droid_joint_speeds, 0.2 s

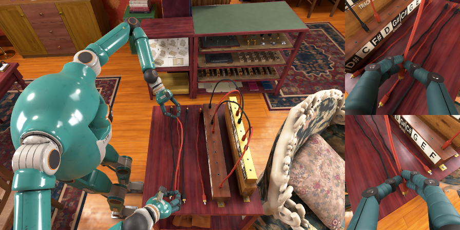R joints 15 67 -1 119 90 -56 51, 448 -262 92, 41 61 -67, 88 -46 12, 3, tips 0 -10 145, 12 6 147, -12 15 146. L joints 91 84 -98 134 29 -27 141, 450 142 94, 50 -53 -68, -80 -58 -14, 4, tips 0 11 146, 12 -6 147, -12 -13 146. Torso joints 450. Base. Camera 500 -535 888, -6 65 -76, 100 2 -6

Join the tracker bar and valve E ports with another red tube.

[-0.31, -0.54, 0.26, -0.07, 0.16, 0.58, -0.32, 1.00, 0.000, -0.010, 0.006, 0.000, 0.005, 0.001, 0.000, 0.010, 0.005, -1.11, -0.35, 1.17, -0.01, -1.56, -0.45, 1.27, 1.00, 0.000, 0.000, 0.000, 0.000, -0.001, 0.005, 0.000, 0.000, 0.000, 0.000, 0.000, 0.000, 0.00]
